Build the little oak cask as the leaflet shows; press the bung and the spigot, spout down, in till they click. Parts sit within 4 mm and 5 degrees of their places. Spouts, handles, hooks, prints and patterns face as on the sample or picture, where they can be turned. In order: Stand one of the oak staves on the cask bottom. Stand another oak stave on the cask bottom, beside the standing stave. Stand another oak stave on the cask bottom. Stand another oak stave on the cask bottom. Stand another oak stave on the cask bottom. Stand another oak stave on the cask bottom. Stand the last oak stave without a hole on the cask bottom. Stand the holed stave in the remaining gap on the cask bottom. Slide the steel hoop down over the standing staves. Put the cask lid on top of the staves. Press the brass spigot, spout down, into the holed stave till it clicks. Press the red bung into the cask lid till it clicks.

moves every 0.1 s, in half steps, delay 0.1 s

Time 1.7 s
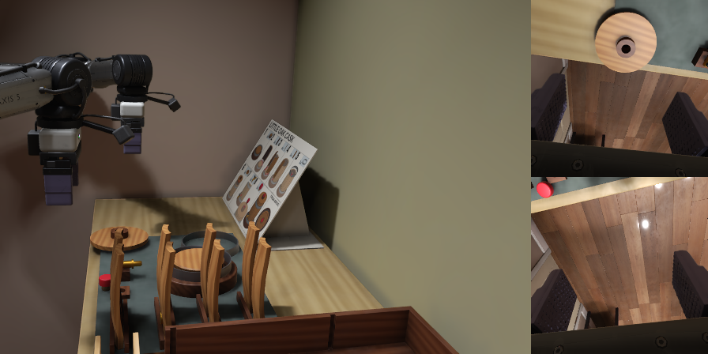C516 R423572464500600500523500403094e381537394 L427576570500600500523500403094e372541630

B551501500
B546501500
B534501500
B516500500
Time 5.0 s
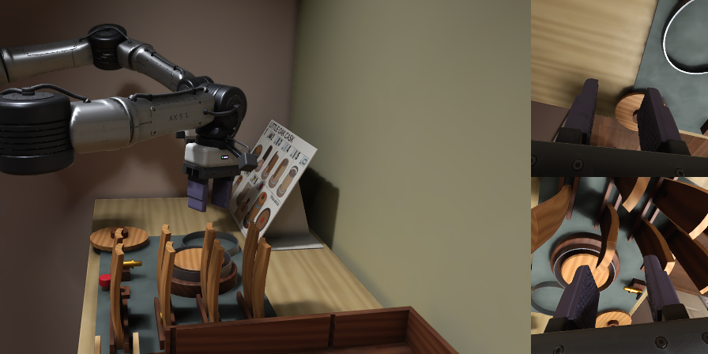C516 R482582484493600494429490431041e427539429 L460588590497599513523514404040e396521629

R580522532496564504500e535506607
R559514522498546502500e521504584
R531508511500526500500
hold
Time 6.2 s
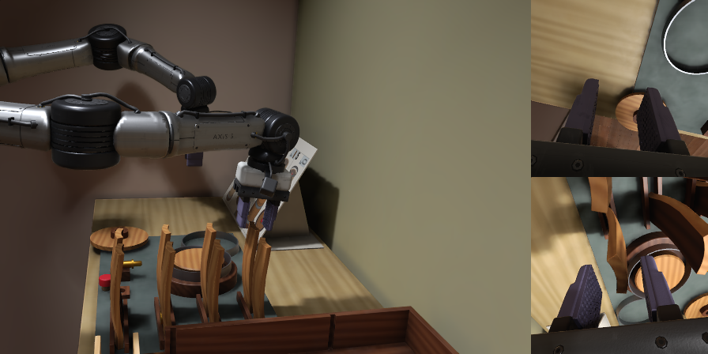C516 R500593491486599497404486475038e435544453 L460588590497599513523514404040e396521629

R494534499500500500470
R498516500
R500504500
hold
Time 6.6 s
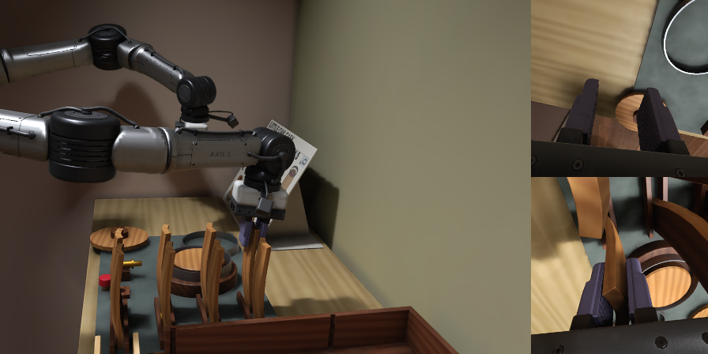C516 R499601490486599497404486475014e434549452 L460588590497599513523514404040e396521629

R500496500
R500478500
R500452500
R500422502500498500500e502456498 Le500500500
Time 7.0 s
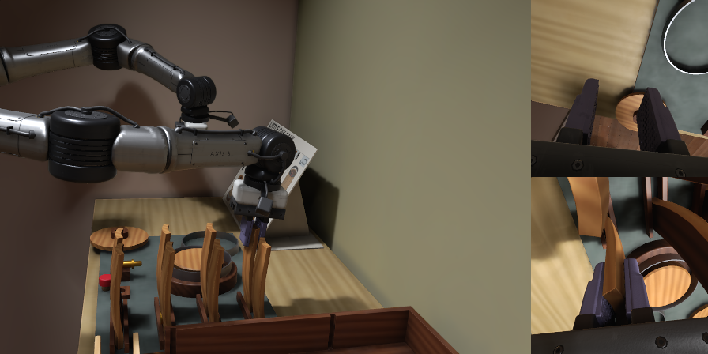C516 R499600491486599497404486475013e435548452 L460588590497599513523514404040e396521629

R499408508500488500500
R495432515500454500500
R494470519500418500500
R492496521500398500500
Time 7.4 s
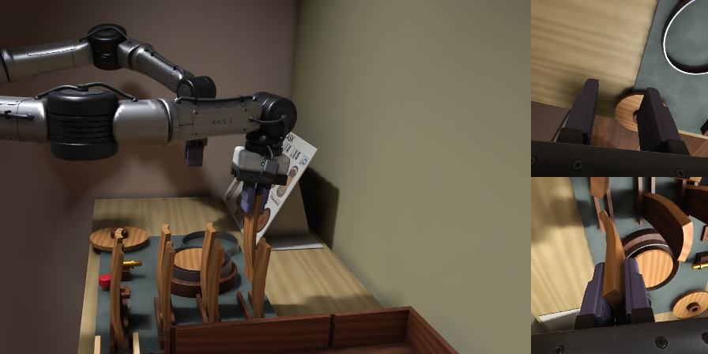C516 R499584492487599495408486463013e435540452 L460588590497599513523514404040e396521629

R492498525500396500500e501488506
R493500527500396500500
R491498529500396500500
R491500529502396500500
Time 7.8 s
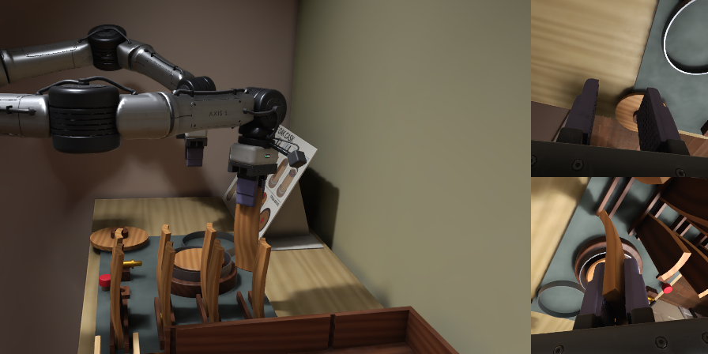C516 R497583497494599487457486411013e435538453 L460588590497599513523514404040e396521629

R493500529502396500500
R493500527500396502500e500496496
R491500529500394502500e500490496
R491500531500394500500
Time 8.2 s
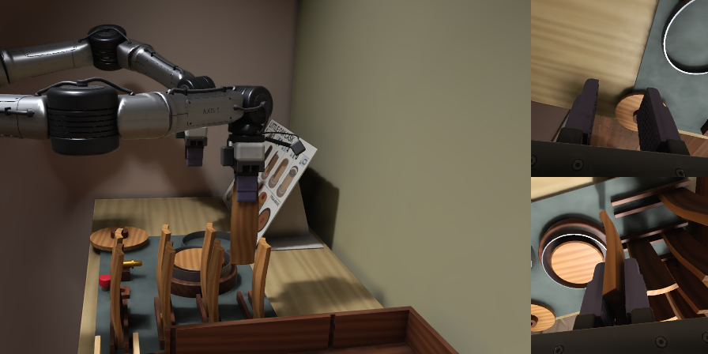C516 R495583503504599488530487405013e435538452 L460588590497599513523514404040e396521629

R491502529502396500500
R491498531502396502500
R491500531500396502500
R491500531500396502500e498498498
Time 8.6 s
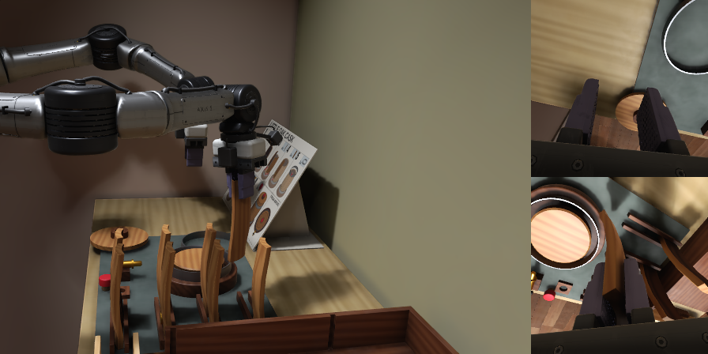C516 R493583509511599494587488451013e434538450 L460588590497599513523514404040e396521629

R489502531500400500500e502498504
R489502535500426500500e503502512
R488504541500454500500e504504520
R488508541500478500500e504506524
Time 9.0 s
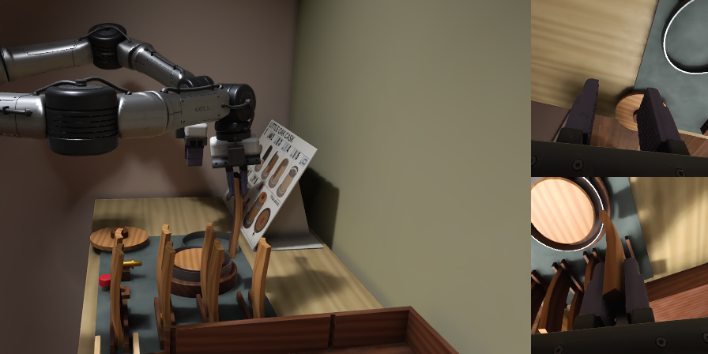C516 R491583516512599502598488516013e435538451 L460588590497599513523514404040e396520629

R490506537e505500526
R494502525e504498520
hold
hold
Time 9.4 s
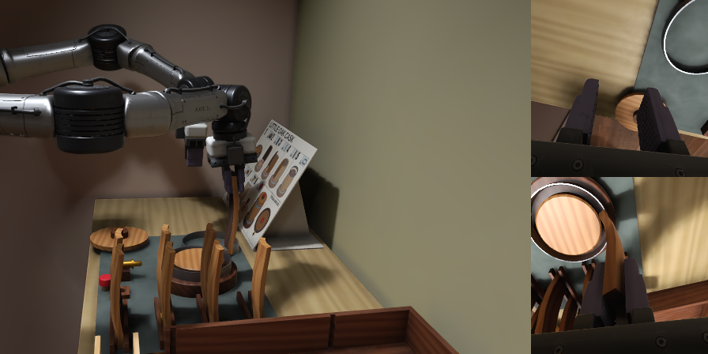C516 R489585523511599503596488525013e436539456 L460588590497599513523514404040e396521629

hold
R496508498
R490518499
R490524497500498498500
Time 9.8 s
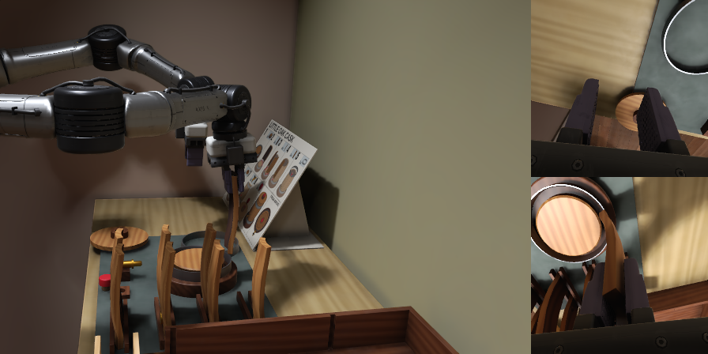C516 R489585523511599503596488525013e435539456 L460588590497599513523514404040e396521629

R494524499
R498524498500500498500
R498524500
R500520500502500498500
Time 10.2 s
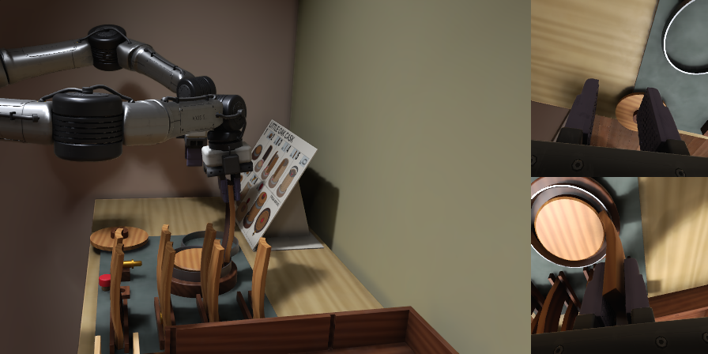C516 R487590523512599503596487526013e435542454 L460588590497599513523514404040e396521629

R500516500
R502508500
hold
hold
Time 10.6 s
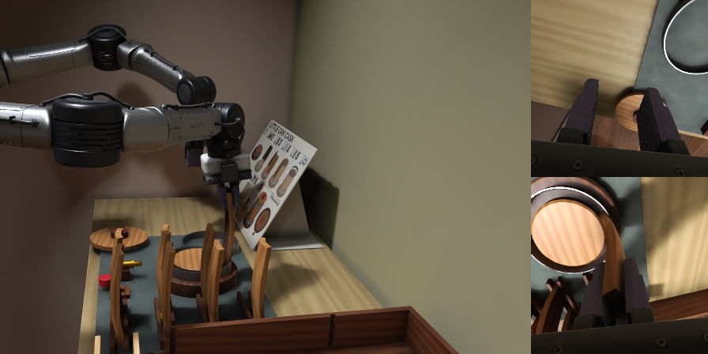C516 R487594523513599504596487526013e435543454 L460588590497599513523514404040e396521629

hold
R500500500500500498517
hold
hold
hold
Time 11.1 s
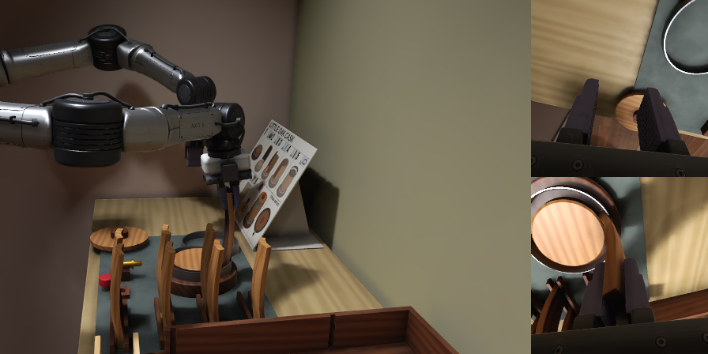C516 R487594523513599503596487526014e435543454 L460588590497599513523514404040e396521629

hold
hold
R498488500
R496464498
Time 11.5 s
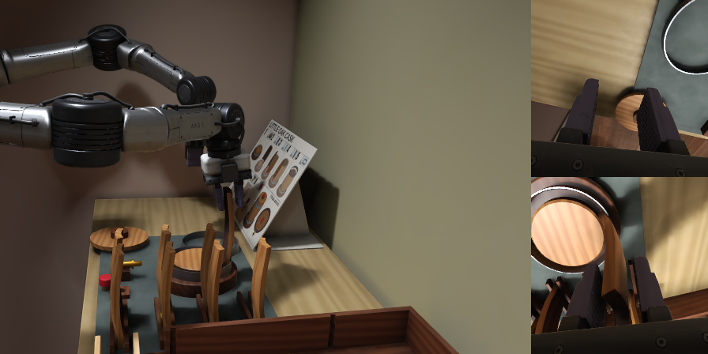C516 R487594523513599504596486526030e435543454 L460588590497599513523514404040e396521629

R493444495500510500510
R492438485500526500500
R491452475500552500500
R494474462500584500500e494478479
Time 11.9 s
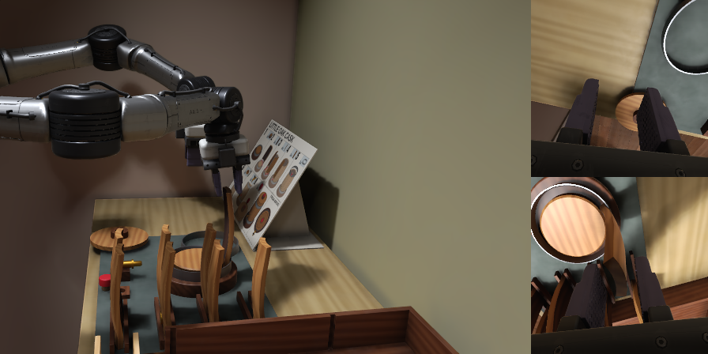C516 R486584522514599502597486518036e435539452 L460588590497599513523514404040e396521629

R495494454500604500500e496486482
R497500452500610500500e496490484
R495504450500612500500
R493498450500612500500
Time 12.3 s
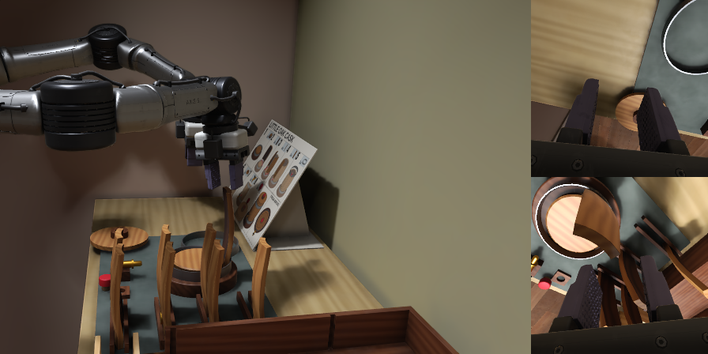C516 R485581513513599493587486453040e434536448 L460588590497599513523514404040e396521629

R493500452500610500500
R495502452500610500500e494498480
R493504454500612500500
R493504454500612500500
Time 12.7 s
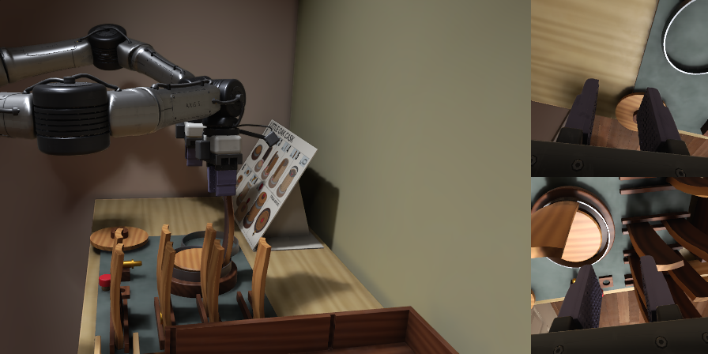C516 R484581503504599486527486405040e433536444 L460588590497599513523514404040e396521629

R494510456500612500500
R494514458500612500500
R494518460500612500500e489506471
R494520462500610500500
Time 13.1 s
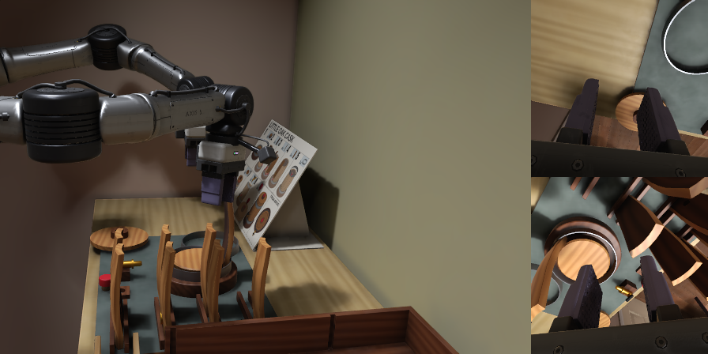C516 R482583494493599488450486414040e431539438 L460588590497599513523514404040e396521629

R497518466500598500500
R497514474500576500500
R498510484500550500500
hold
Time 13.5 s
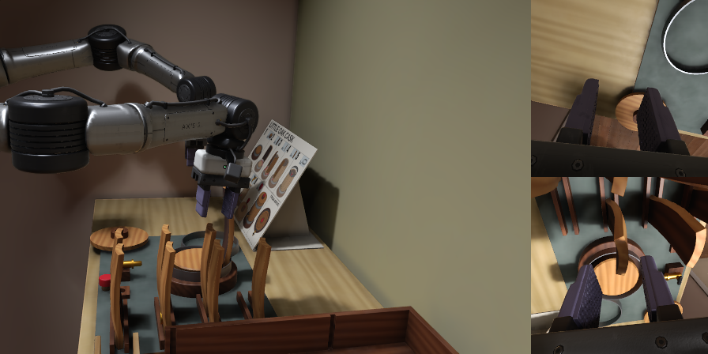C516 R482587487487599495407486466040e429541433 L460588590497599513523514404040e396521629

R500500498500506500500
hold
hold
R498518500500498500496
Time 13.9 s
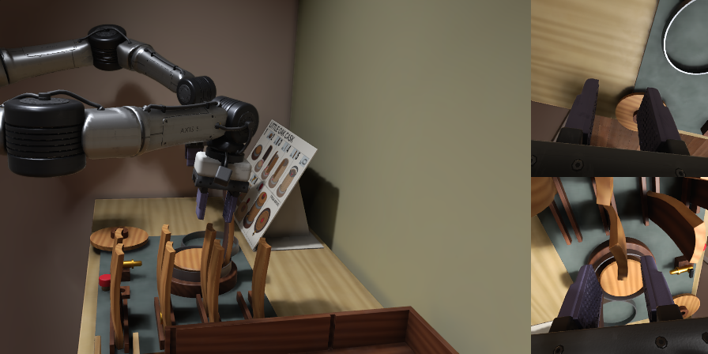C516 R481587486486599496404486476040e428541431 L460588590497599513523514404040e396521629

R494536499500498500490
R492554497 L500500500
R492556497
R494548499
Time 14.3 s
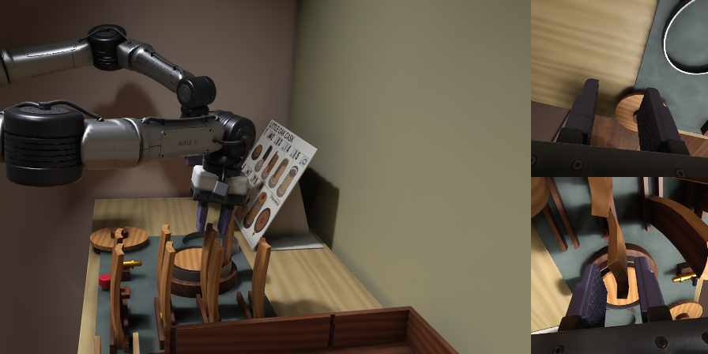C516 R480595485486599496404486475030e428544431 L460588590497599513523514404040e396521629

R496532500500500500470
R498516500
R498506500
hold
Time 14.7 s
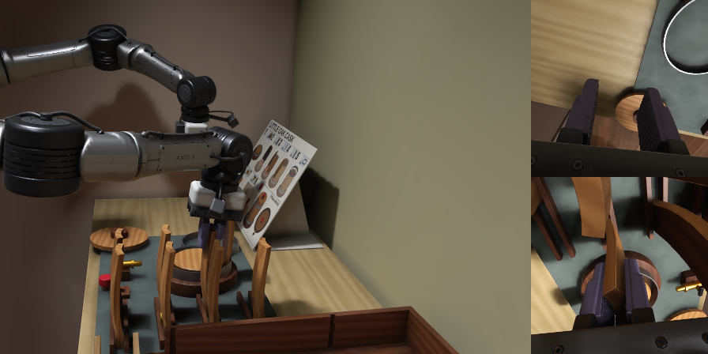C516 R479601485486599496404485475013e427548430 L460588590497599513523514404040e396521629

R500498500
R500478500e498482496
R500454500
R502422504
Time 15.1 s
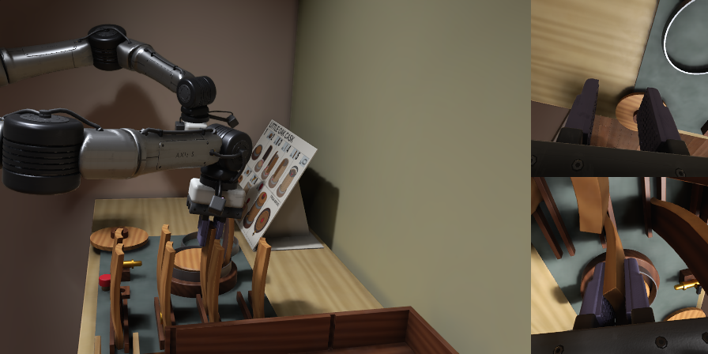C516 R479598485486599496404486475013e427547430 L460588590497599513523514404040e396521629

R503410508500490500500
R503432512500456500500
R503470514500420500500e508482517
R502494520500400500500e508486519
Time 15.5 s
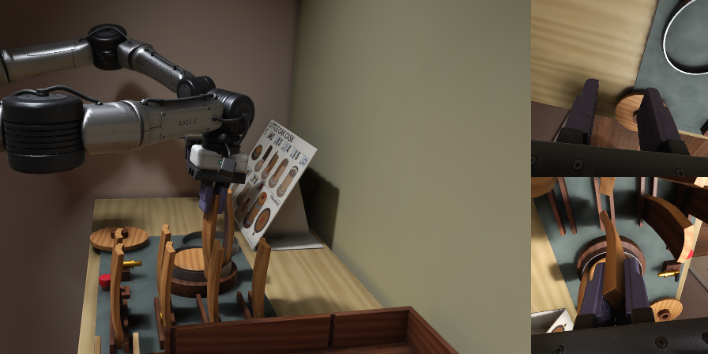C516 R480584487487599494411486456013e428540431 L460588590497599513523514404040e396521629

R504498524502396500500
R506500523502396500500
R507498525502396500500
R507500525500396500500
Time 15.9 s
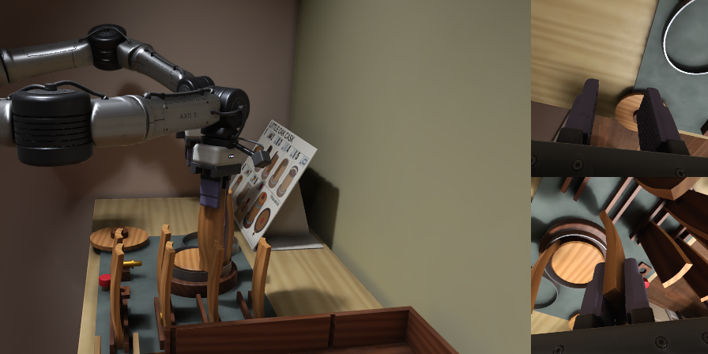C516 R481583492495599488465487407013e430538435 L460588590497599513523514404040e396521629

R505500528500398500500e503492510
R505500528502396500500e503490508
R507500527502396500500
R507502525500396500500
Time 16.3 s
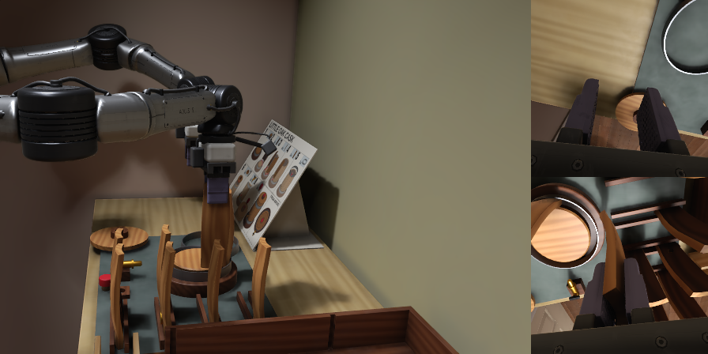C516 R482583497505599489537488408013e430537437 L460588590497599513523514404040e396521629

R507500527500402502500
R511502531500426502500
R516504537500456500500
R518508538500480500500
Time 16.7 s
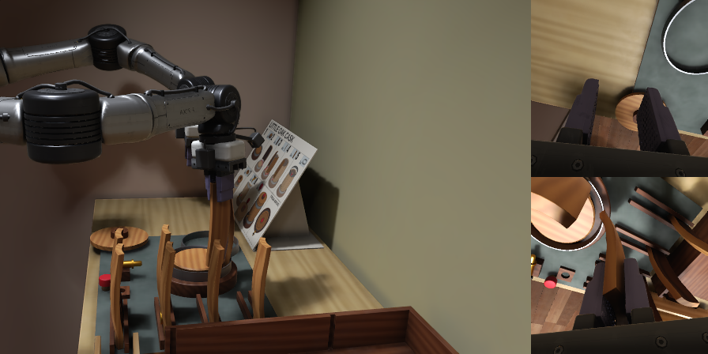C516 R484584503509599493583488445013e431538439 L460588590497599513523514404040e396521629

R518508534
R512506521
hold
R500500500
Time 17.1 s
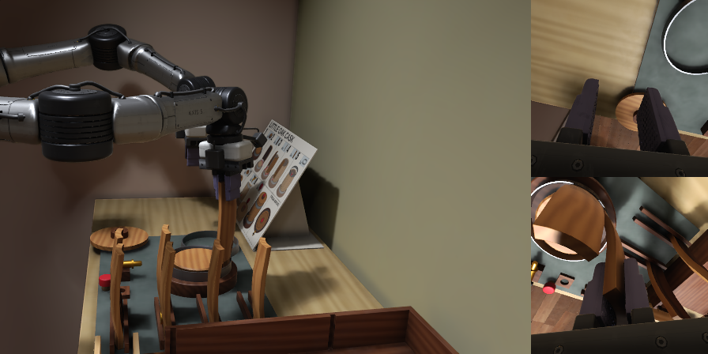C516 R487585509510599494586488450013e433539446 L460588590497599513523514404040e396521629

hold
hold
R498506504500498498500e500498500
R495516507
R493522509
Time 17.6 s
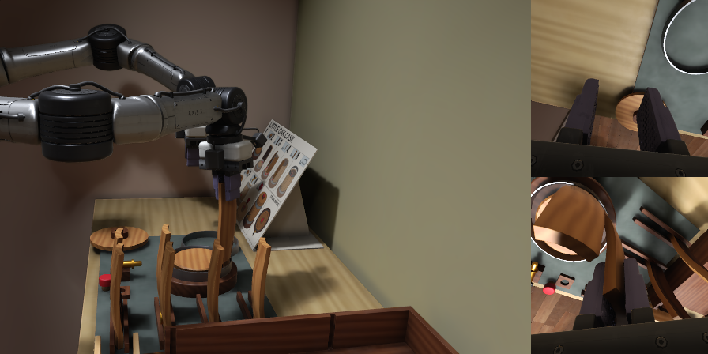C516 R487585509510599494586488450013e433539446 L460588590497599513523514404040e396521629

R495524507500500498500
R498524502
R500524500
R500522500
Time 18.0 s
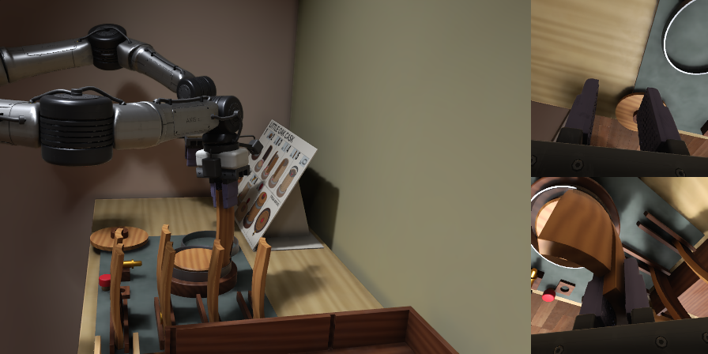C516 R486590511512599494586487450013e434541447 L460588590497599513523514404040e396521629

R500516500498500498500
hold
hold
hold
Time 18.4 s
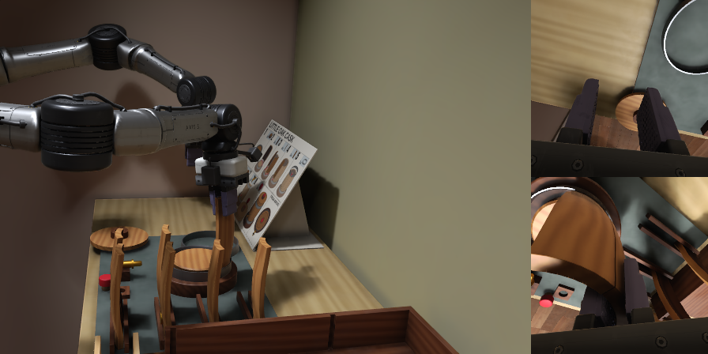C516 R485594511512599493586486451013e434543447 L460588590497599513523514404040e396521629

R502502500500500500517
hold
hold
hold
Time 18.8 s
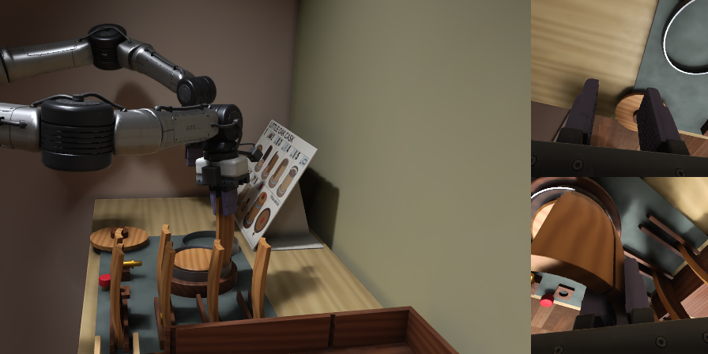C516 R486594511511599493586487450016e434543447 L460588590497599513523514404040e396521629

R500500500
hold
R498486500
R496462502
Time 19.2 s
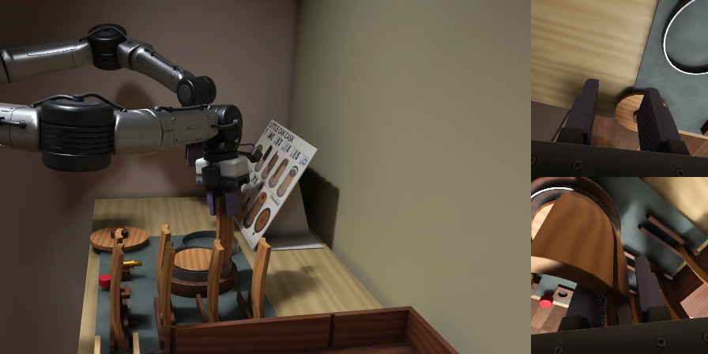C516 R486594511512599493586486451030e434543447 L460588590497599513523514404040e396521629

R487442495500494502510e497466486 Le500500500
R474436479503482506500e488466463
R455452448505462514500e477480432
R435478416506442521500e462498401
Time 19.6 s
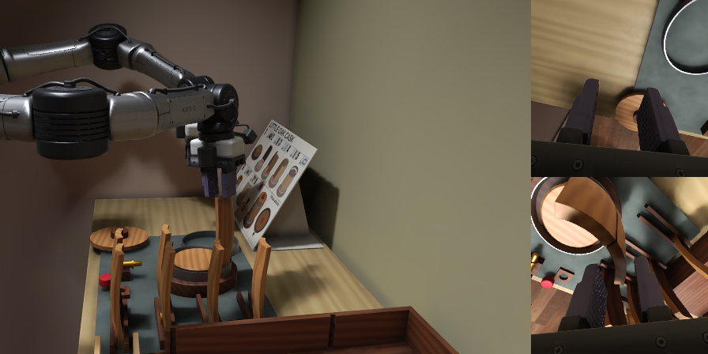C516 R482582508510599495590489458032e433538444 L460588590497599513523514404040e396521629

R423504397505428526500e453508394
R421520393503424528500
R433530408501432526500
R451530433498450520500
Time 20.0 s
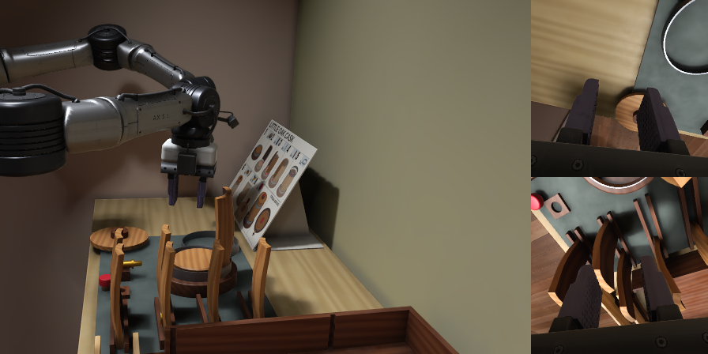C516 R467583488494600499600506506040e424539423 L460588590497599513523514404040e396521629

R472524461499470512500
R488512483499486506500
hold
hold
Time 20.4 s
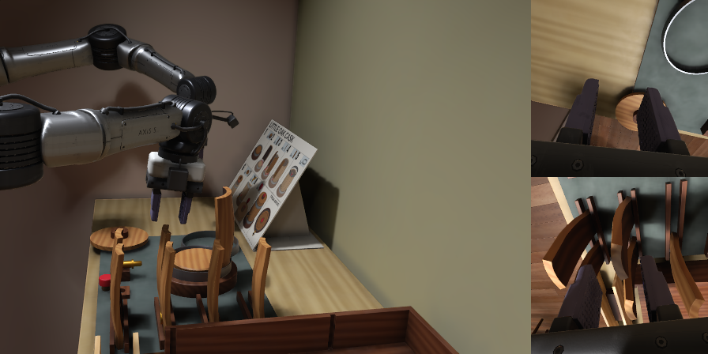C516 R461587480486599496596514525040e419541416 L460588590497599513523514404040e396521629

R498518500500500500496
R496538500500500500490
R492554499
R492556499
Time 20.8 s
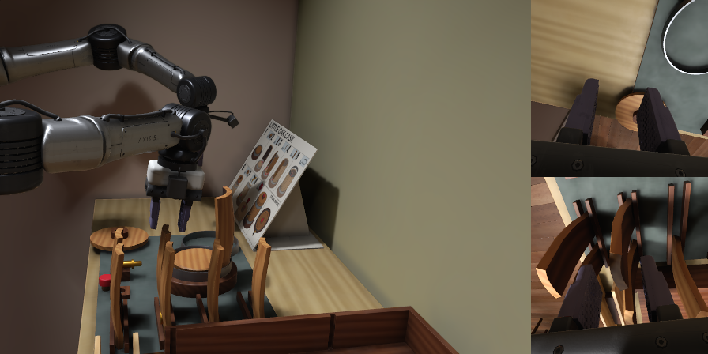C516 R461592481486599496596514525040e419543416 L460588590497599513523514404040e396521629

R494546497
R496532498500500500470
R498516500e500500500
hold
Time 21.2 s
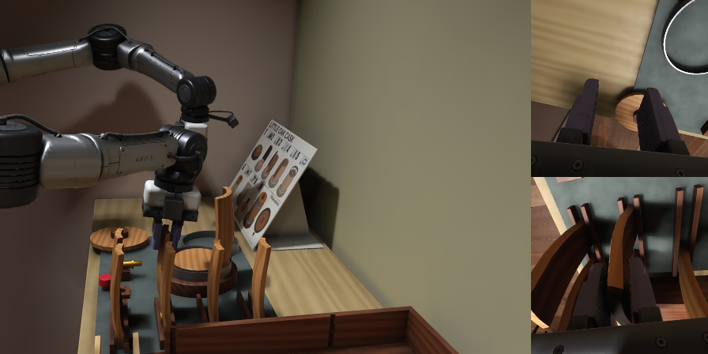C516 R460601480486599496596514525016e419547416 L460588590497599513523514404040e396521629

R500500500
R500496500
R500478500
R502454500
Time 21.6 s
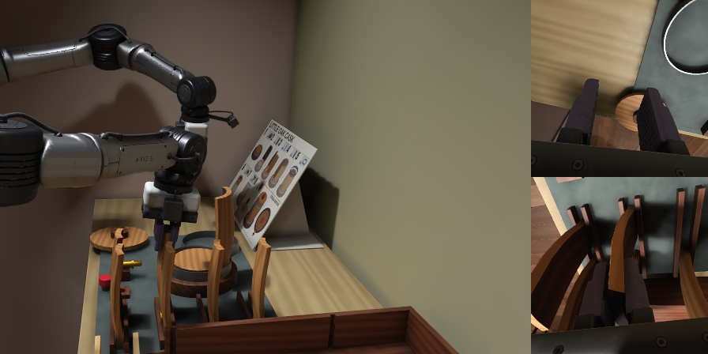C516 R459601480486599496596514525013e419546416 L460588590497599513523514404040e396521629

R502424504500502500500
R503408512500510500500
R508430537500542500500e514470521
R512470561500578500500e524482536
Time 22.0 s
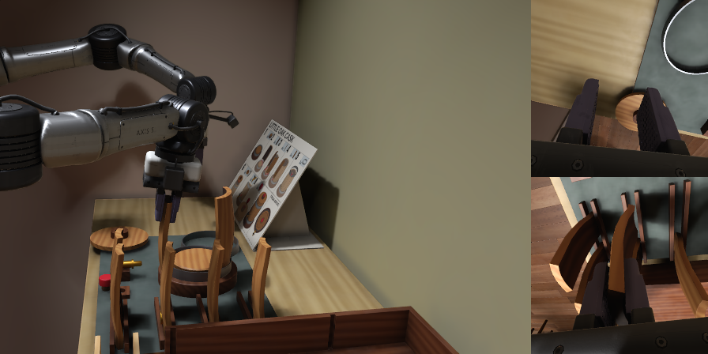C516 R460585482486599497597514519013e419541416 L460588590497599513523514404040e396521629

R516494579500598500500e529492545
R518500583500602498500
R520500582500604498500
R520500582500604498500
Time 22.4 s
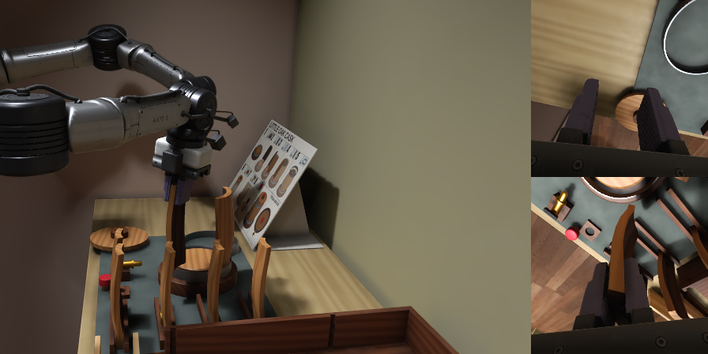C516 R464583498488599506587513453013e425539425 L460588590497599513523514404040e396521629

R518500581500602498500
R518500581500602498500e524488556
R520500580500604500500
R520498580500604500500
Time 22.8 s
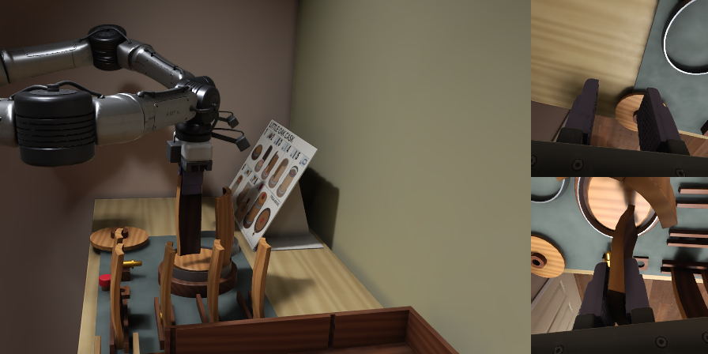C516 R467583515496599511533512406013e430539436 L460588590497599513523514404040e396521629

R520500578500604500500
R522500574498598498500
R528502559500576498500
R536504541500550500500e509494551
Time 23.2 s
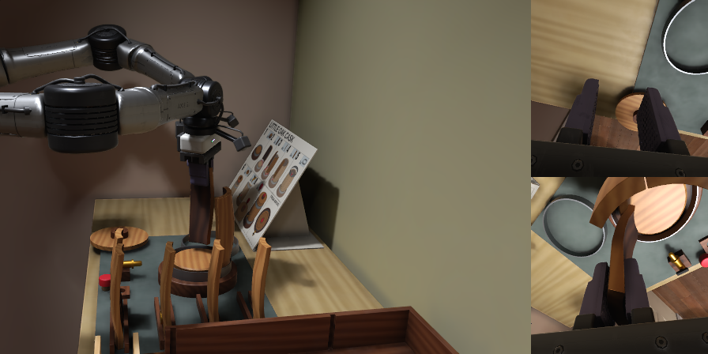C516 R472583531504599510464511407013e434537450 L460588590497599513523514404040e396521629

R540508518500526500500
R539508508
R524506502
hold
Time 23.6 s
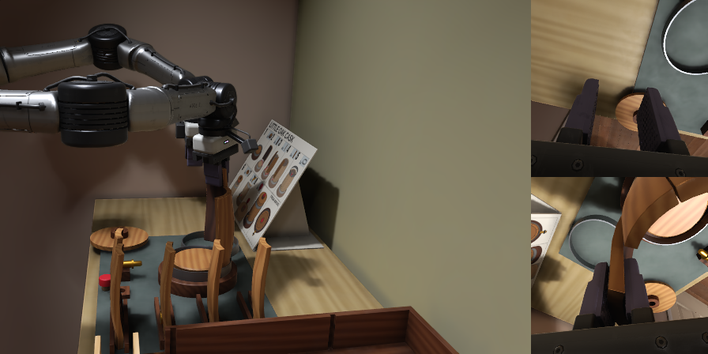C516 R480585535506599510449511414013e436537459 L460588590497599513523514404040e396521629

hold
hold
R499508494
R499516490502498500500
R497524490
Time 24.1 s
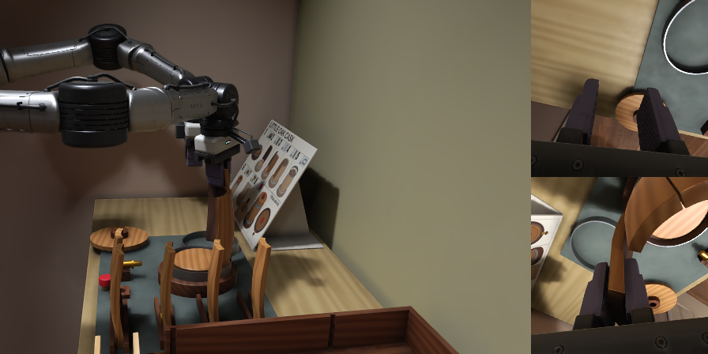C516 R480585534506599510450511414013e436538459 L460588590497599513523514404040e396521629

R497524494502500500500
R500526496502500498500
R502524496502500498500
R500520500
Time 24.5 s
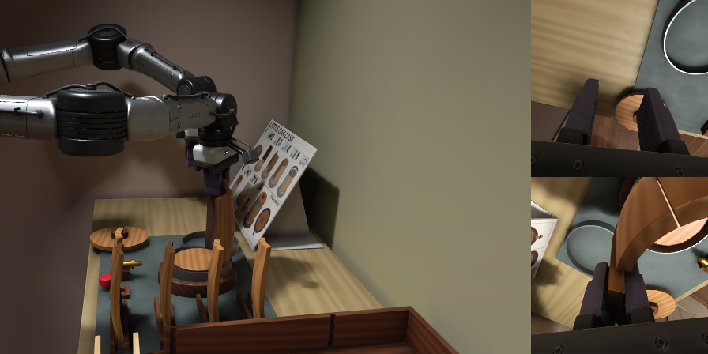C516 R480590533507599511450513414013e436541457 L460588590497599513523514404040e396521629

R500516502
hold
R502502500502500500500
hold
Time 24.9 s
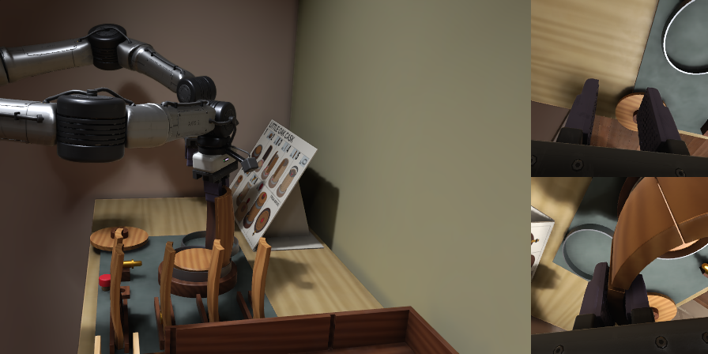C516 R480594533507599511450513414013e436542457 L460588590497599513523514404040e396521629

hold
R500500502500500498517
hold
hold
